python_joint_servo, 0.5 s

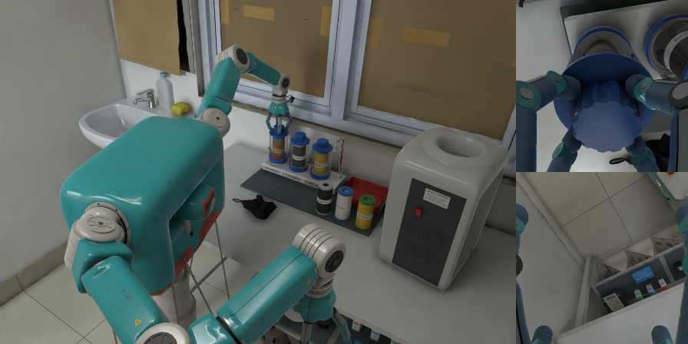R joints 75 52 -49 96 89 -108 -32, 477 -234 321, 0 0 -100, 0 100 0, 126, tips 0 -73 123, 72 0 123, 0 72 123, -72 0 123. L joints 54 121 -112 70 -38 57 -40, 107 800 205, 1 0 -100, 93 37 1, 46, tips 0 32 124, 30 0 123, 0 -27 124, -31 0 123. Torso joints 471. Base. Camera 549 -751 1020, -27 79 -54, 95 33 0
right.servo_j([1.303, 0.916, -0.850, 1.681, 1.556, -1.888, -0.565])
right.gripper.move(0.126)
right.move_thumb(0.000, -0.073, 0.123)
right.move_index(0.072, 0.000, 0.123)
right.move_middle(0.000, 0.072, 0.123)
right.move_ring(-0.072, 0.000, 0.123)
left.servo_j([0.947, 2.108, -1.953, 1.217, -0.671, 0.992, -0.693])
left.gripper.move(0.046)
left.move_thumb(0.000, 0.032, 0.124)
left.move_index(0.030, 0.000, 0.123)
left.move_middle(0.000, -0.027, 0.124)
left.move_ring(-0.031, 0.000, 0.123)
torso.move(0.471)
base.move(0.000, 0.000, 0.000)

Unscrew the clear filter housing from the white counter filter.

right.servo_j([1.307, 0.913, -0.850, 1.678, 1.557, -1.890, -0.563])
left.servo_j([0.831, 2.098, -1.879, 1.217, -0.610, 0.969, 0.421])
left.gripper.move(0.026)
left.move_thumb(0.000, 0.002, 0.108)
left.move_index(-0.009, 0.000, 0.100)
left.move_middle(0.000, 0.015, 0.095)
left.move_ring(0.010, 0.000, 0.099)
torso.move(0.470)
